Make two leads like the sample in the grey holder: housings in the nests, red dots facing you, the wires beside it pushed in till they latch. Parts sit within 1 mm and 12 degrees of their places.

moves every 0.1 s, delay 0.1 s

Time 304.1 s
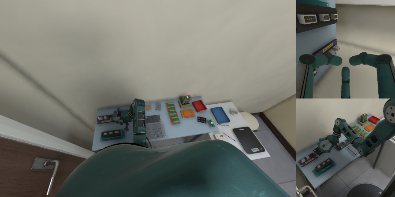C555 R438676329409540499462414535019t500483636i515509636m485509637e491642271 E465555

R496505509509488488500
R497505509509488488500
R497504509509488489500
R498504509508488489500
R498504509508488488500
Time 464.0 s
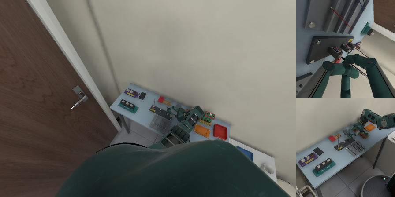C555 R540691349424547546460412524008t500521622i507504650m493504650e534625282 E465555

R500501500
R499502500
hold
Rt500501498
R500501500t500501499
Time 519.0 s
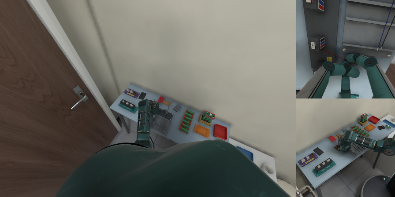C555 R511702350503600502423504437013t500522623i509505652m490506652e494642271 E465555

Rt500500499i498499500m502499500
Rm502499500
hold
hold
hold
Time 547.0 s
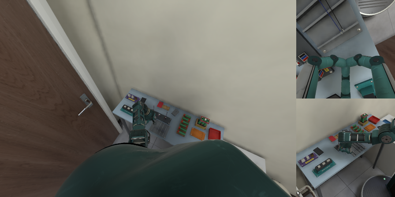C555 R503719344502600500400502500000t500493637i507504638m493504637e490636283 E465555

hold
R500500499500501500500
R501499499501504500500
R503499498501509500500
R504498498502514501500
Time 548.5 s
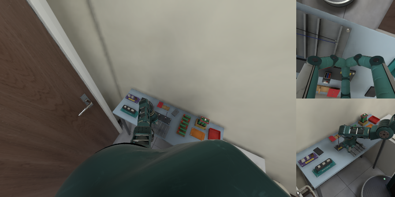C555 R509718341501600508429495570000t500493637i507504638m493504637e495634287 E465555

R506499497501518502500
R506499497502519502500
R506498498502519501500
R506499498501519501500
R506499498501519502500
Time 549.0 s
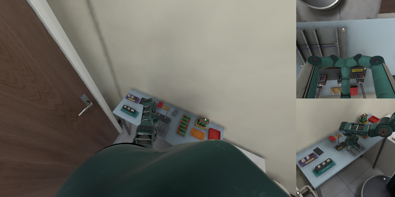C555 R512717339501599511457491590000t500493637i507504638m493504637e498633288 E465555

R506499498501519502500
R506499497501519502500
R506499497501519502500
R506500497501519502500
R506499498501518501500
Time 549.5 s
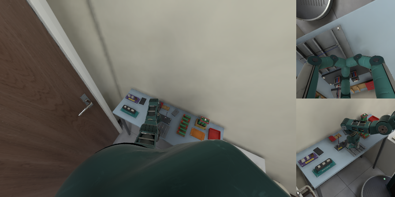C555 R516717338502599512493488599000t500493637i507504638m493504637e502633288 E465555

R506499498501518501500
R505500498501519502500
R505500497501519502500
R506499497501519502500
R506500497501519502500
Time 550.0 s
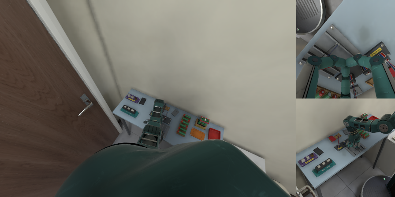C555 R519717337504599513528487595000t500493637i507504638m493504637e506634286 E465555

R506500498501519502500
R506500497501518502500
R506500497500518503500
R505500496500519503500
R505500497500519502500
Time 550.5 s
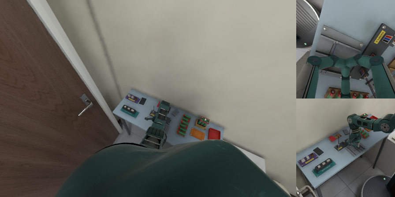C555 R522717335504599512560488579000t500493637i507504638m493504637e509635284 E465555

R505501496500519502500
R506500497500519502500
R505500496500519502500
R505500496500519502500
R505501496500519502500
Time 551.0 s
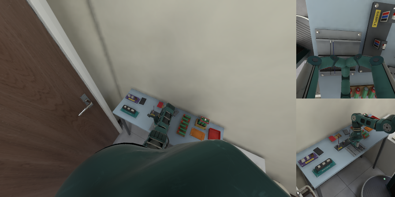C555 R525717333504599510585491553000t500493637i507504638m493504637e512636279 E465555

R506501497501519502500
R505501496501518502500
R505500496500518502500
R504500496500519501500
R504501496501519501500
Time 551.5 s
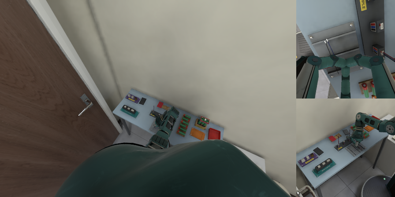C555 R528717331505599509598494520000t500493637i507504638m493504637e512639274 E465555

R505501495502519501500
R505500495503519501500
R504500495503519501500
R505501495503519501500
R505501495504518501500
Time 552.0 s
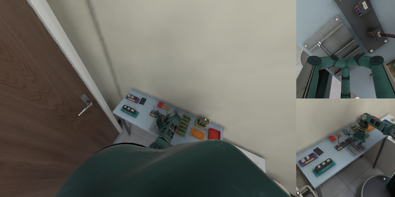C555 R530718329506599512599496483000t500493637i507504638m493504637e510643265 E465555

R504501495504518501500
R503501496504518501500
R503501497503519502500
R502500497503519502500
R502500498502519502500
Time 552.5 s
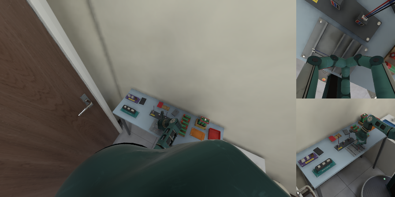C555 R532718327508599515587501450000t500493637i507504638m493504637e506646257 E465555

R501501499502519503500
R501501500501518503500
R501501500501518503500
R501501500501519503500
R501501501500519503500
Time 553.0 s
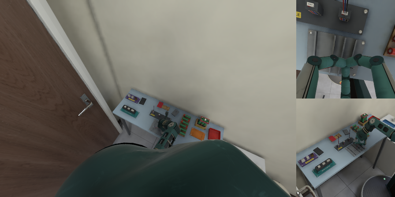C555 R533718326507599515567506426000t500493637i507504638m493504637e503647253 E465555

R501501503498517504500
R501502504496516504500
R502502506495514504500
R502502507494510504500
R501502506494507504500
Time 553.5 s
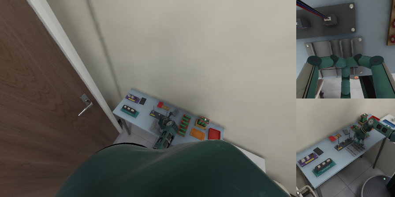C555 R534719329503600505540504408000t500493637i507504638m493504637e504646256 E465555

R501501505495505503500
hold
R500500501499500500500
hold
hold
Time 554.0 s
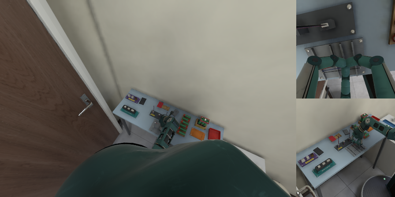C555 R534720330500600500536500407000t500493637i507504638m493504637e506645259 E465555

hold
R499503500499502498500
R499505501498503497500
R498506501498503496500
R498506501498503496500
R499507500
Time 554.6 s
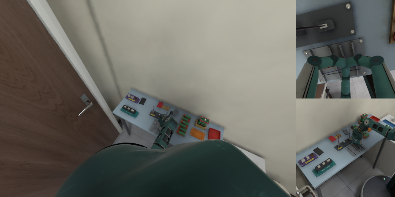C555 R533722330505600498532496405000t500493637i507504638m493504637e505645260 E465555

R500506500
R500505500
R500504501
R500503501
R500502500
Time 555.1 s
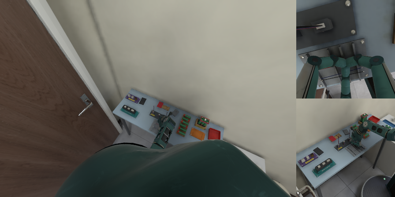C555 R533725330506600497531495405000t500493637i507504638m493504637e505645261 E465555

hold
hold
hold
Rt500502498i496498497m503498498
Rt500497499i501500498m499501499
Rt500492499i505503498m494504499
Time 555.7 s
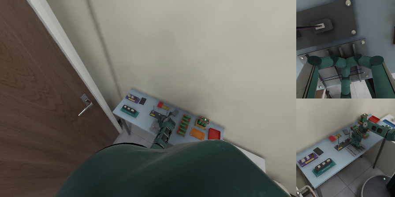C555 R533725330506600497531495405000t500493637i507504637m493504637e505645261 E465555

Rt500491500i507504499m492504500
hold
hold
Rt500499500
hold
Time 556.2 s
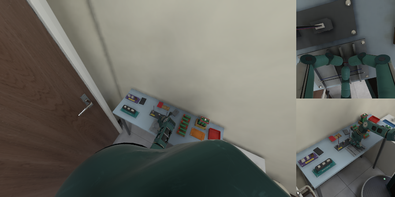C555 R533725330506600497531495405016t500484637i514508636m486508637e505645261 E465555

hold
hold
hold
hold
hold
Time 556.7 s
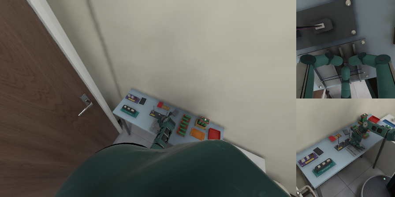C555 R533725330506600497531495405016t500484637i514508636m486508637e505645261 E465555

hold
hold
hold
hold
hold
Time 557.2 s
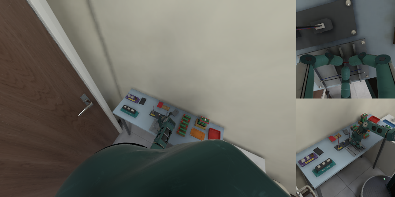C555 R533725330506600497531495405016t500484637i514508636m486508637e505645261 E465555

R500498500
R500495500
R500492499
R499489498
R499486498
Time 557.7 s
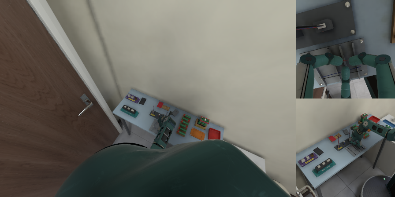C555 R533722330506600497531495405016t500484637i514508636m486508637e504645259 E465555

R499485499
R500490499
hold
R500500500
hold
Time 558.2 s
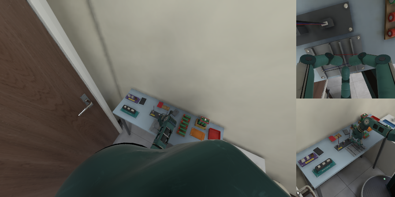C555 R533718329506600497531495405016t500484637i514508636m486508637e504646258 E465555

hold
hold
hold
hold
hold
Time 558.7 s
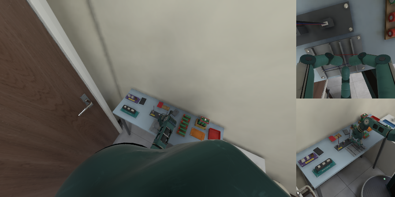C555 R533718329506600497531495405016t500484637i514508636m486508637e504646258 E465555

hold
hold
hold
hold
hold
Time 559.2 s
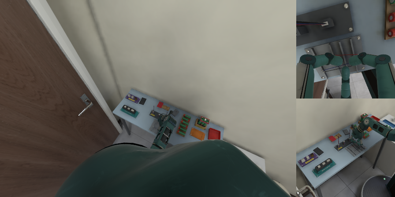C555 R533718329506600497531495405016t500484637i514508636m486508637e504646258 E465555

hold
hold
hold
hold
hold
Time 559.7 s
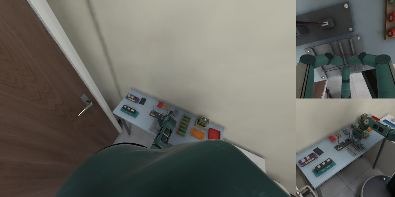C555 R533718329506600497531495405016t500484637i514508636m486508637e504646258 E465555

hold
Rt500501501i499499500m501499500
hold
Rt500502500
Rt500502500
Rt500502499i499499500m501499500
Rt500502499
Rt500502499
Rt500502500i499499500m501499500
Rt500502500
Rt500502500
Rt500502500i499499500m501499500
Rt500502500
R500499501t500506499i497498501m503498501
R500492503501497501500t500506499
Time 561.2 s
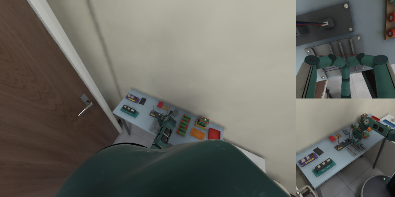C555 R533718329506600497531495405006t500491636i511506636m489506637e504646258 E465555

R500485505503492502500t500506499i497498501m503498501
R497483509504487502500t500506498i497498501m503498501
R492485512504484502500t500507497
R489492512503483503500t500507497i497498501m503498501
R487500511502483504500t500507496
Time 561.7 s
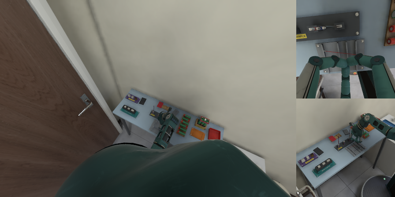C555 R530711334503600504550502413000t500496637i509505640m491505640e506645261 E465555

R488506509502483504500t500508495i497498500m503498500
R490510506502484504500i497498501m503498501
R492511504502486504500t500508495
R493510504502489504500
R496511503501493502500i497498500m503498500
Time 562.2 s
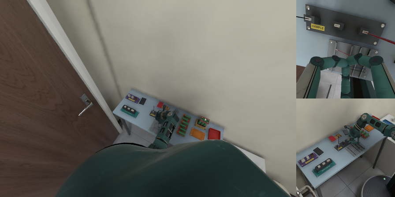C555 R525714338495600506571508430000t500496639i509505642m491505642e509643266 E465555

R498512502500496501500t500508494i497498500m503498500
Rt500508494i497498500m503498500
R499502500t500508494i497498500m503498500
Rt500508494i497498500m503498500
Rt500509494i497498500m503498500
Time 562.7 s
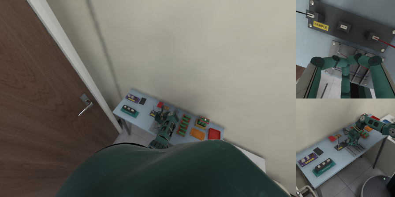C555 R524719339492599507576511436000t500496641i509505644m491505644e511641269 E465555

Rt500509494i497498500m503498500
Rt500509494i497498500m503498500
Rt500509494i497498500m503498500
Rt500509494i497498500m503498500
Rt500509494i497498500m503498500
Ri497498500m503498500
Rt500509493i497498500m503498500
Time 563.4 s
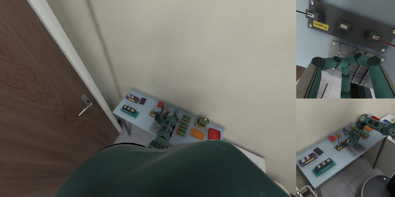C555 R524719339492599507576511435000t500497643i509505647m491505647e511641269 E465555

Ri497498500m503498500
Rt500508495i497498500m503498500
Rt500507496i497498500m503498500
Rt500506497i497499500m502499500
Rt500507497i498499501m502499501
hold
Rt500508496i499499501m501499501
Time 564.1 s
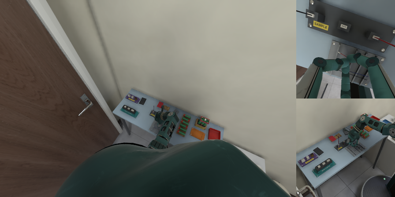C555 R524719339492599507576511435000t500500643i510506651m490506651e511641269 E465555

Rt500508494i499500501m500500501
R500499500t500509494i500500501e499505498
Rt500508494e498511497
Rt500507495e498515496
Rt500507495e498517496
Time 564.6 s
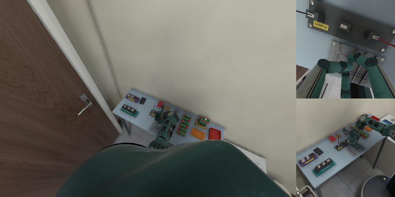C555 R524715339492599507576511435008t500512636i511506653m489506652e510642268 E465555

Rt500509490e498520496
Rt500504496e498521496
Rt500501498e498521497
Rt500499499e499521498
Rt500500499e499521499
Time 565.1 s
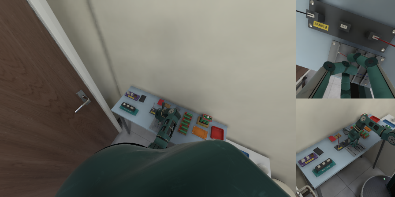C555 R524705339492599507576511435012t500518629i511506653m489506652e509643266 E465555

R500500500t500501498e500519499
Rt500501498e500516500
Re500512500
R500501500t500501498e500509500
Rt500501498e500506500
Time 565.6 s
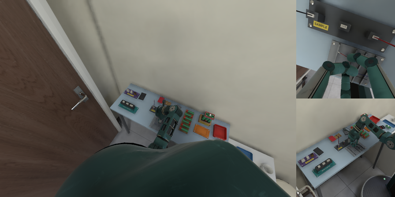C555 R524697339492599507576510435013t500520626i511506653m489506652e509643266 E465555

Rt500501498
Rt500501498
Rt500501498
Rt500501498
Rt500501498
Rt500501498
R500502500
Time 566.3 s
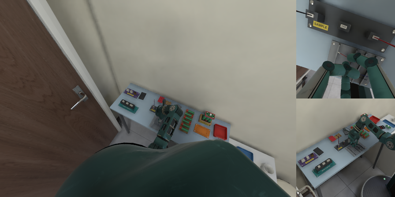C555 R524696339492599507576511435015t500522621i511506653m489506652e509643266 E465555

R500504499500501500500t500500501
R500505499500502500500
R500505499500502500500t500500502
R500504500t500500503
R500505500t500500502
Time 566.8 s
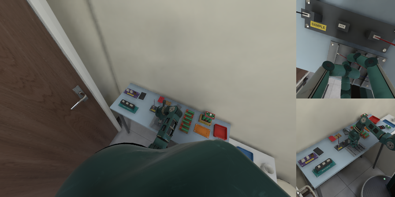C555 R524698338492599507574511434015t500522623i511506653m489506652e509643266 E465555

R500505500t500500499
R500505500t500500499
R500505500t500500499
R500504500
Rt500500501
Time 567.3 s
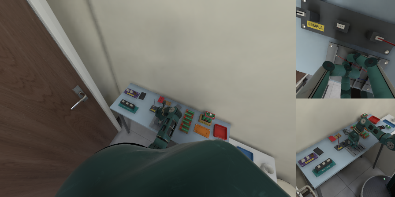C555 R524701339492599507574511434014t500523623i510506652m489506652e509643266 E465555

hold
Ri501501502m500500501
Rt500500499m501500501
Ri502501502m501499501
Ri503502501
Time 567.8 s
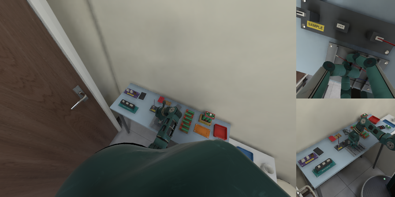C555 R524701339492599507574511434013t500523623i510505653m490506653e509643266 E465555

Ri504502501
R500503500t500500502i503502500m499500500
hold
Ri501500500m498501500
Rt500500499i501501501m496502500
